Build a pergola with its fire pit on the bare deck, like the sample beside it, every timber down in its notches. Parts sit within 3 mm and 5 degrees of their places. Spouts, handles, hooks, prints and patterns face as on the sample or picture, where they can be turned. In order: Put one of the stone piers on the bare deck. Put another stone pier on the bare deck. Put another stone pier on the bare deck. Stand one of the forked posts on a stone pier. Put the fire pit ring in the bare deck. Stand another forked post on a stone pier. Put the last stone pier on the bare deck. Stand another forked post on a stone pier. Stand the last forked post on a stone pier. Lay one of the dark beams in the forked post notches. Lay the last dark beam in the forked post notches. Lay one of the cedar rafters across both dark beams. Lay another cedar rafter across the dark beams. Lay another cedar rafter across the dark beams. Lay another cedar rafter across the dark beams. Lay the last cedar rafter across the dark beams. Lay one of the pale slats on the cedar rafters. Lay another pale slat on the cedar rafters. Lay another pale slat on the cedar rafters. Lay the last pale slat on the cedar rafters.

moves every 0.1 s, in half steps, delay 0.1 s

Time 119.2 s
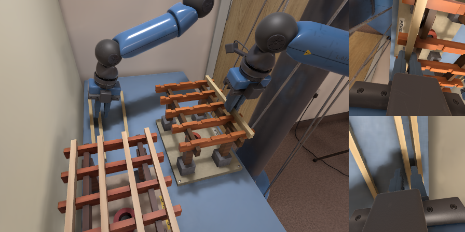C542 R441623381477597492409475468018e518537426 L544589361492598518405497470010e627532332

hold
L500500500
hold
hold
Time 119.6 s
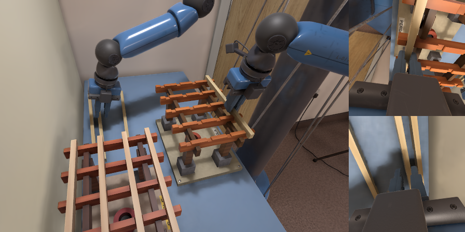C542 R442623381477597492409475468018e518537426 L544590361491598518405497470010e627532332

hold
hold
hold
R498514499
R494528498 L501500498
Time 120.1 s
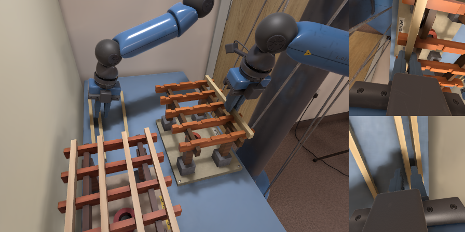C542 R441623381477597492409475468018e518537426 L544590361491598518405497470010e627532332

R491534496
R491534496500500500482 L500500500498500499513
R494524498
R496512499
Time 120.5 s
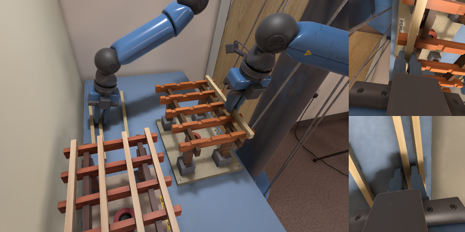C542 R440630380477597492409475468018e512534422 L544589361492598518405497470010e627532332

R499504502
R499500502
hold
hold
